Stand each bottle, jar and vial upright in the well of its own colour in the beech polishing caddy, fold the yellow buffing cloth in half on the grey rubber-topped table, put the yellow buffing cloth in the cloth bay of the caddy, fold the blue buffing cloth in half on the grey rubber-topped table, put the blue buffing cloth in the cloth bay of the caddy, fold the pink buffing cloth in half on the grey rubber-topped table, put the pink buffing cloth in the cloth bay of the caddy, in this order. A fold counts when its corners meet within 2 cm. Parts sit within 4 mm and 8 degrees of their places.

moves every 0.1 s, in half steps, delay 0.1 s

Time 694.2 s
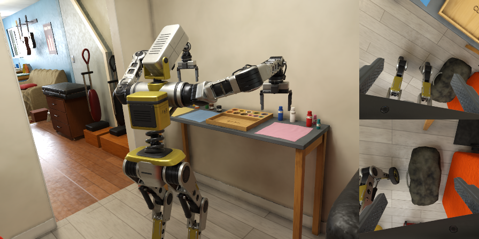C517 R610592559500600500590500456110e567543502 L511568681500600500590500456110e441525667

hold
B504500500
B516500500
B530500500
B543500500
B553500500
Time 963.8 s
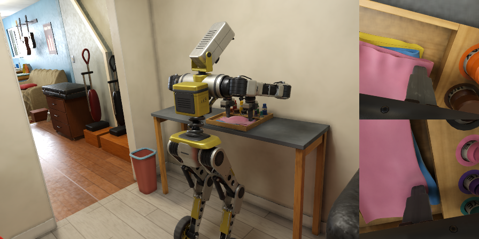C517 R610644682500600500571500570000e639583617 L578644715500600500571500570000e508585732

R501476498500500500510 L500476500500500500510
R499454498500500500506 L499454498500500500506
R495438494500500500520 L493438496500500500520
R488430484 L482430489
R481428472500500500532 L472428481500500500532
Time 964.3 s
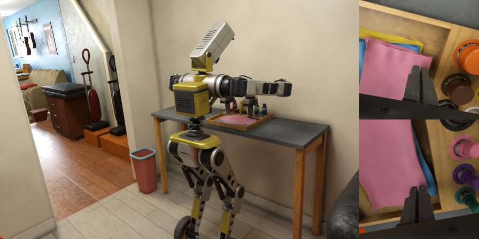C517 R609635682500600500571500570011e640579616 L577635714500600500571500570011e507580733

R475430464 L464430475e476466510
R473434459500500500520 L460434472500500500520e477466508
R474440461 L462440474e482470505
R477446466498500501507 L465446477499500502507
R483460474498500501500 L473460484
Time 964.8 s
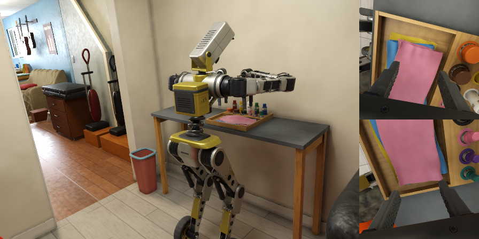C517 R603616672501600501571499570063e642571612 L567616708501600500571499570063e501572735

R490474485 L484474491
R496488493 L493488494
hold
hold
hold
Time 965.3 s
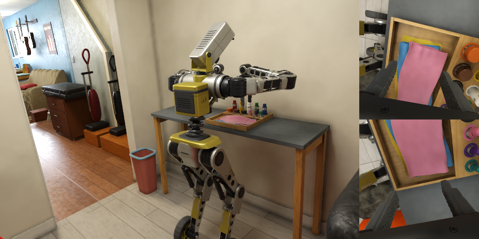C517 R600610668500600500571500570070e643568611 L563610705500600500571500570070e499569736

hold
hold
hold
hold
hold
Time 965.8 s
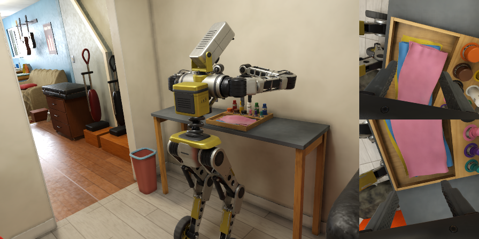C517 R600610668500600500571500570070e643568611 L563610705500600500571500570070e499569736

hold
hold
hold
hold
hold
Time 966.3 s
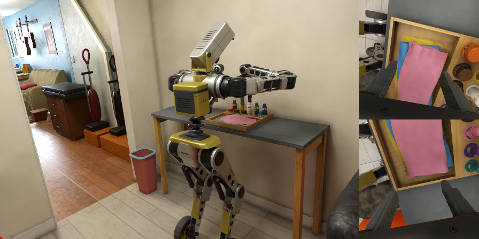C517 R600610668500600500571500570070e643568611 L563610705500600500571500570070e499569736

done
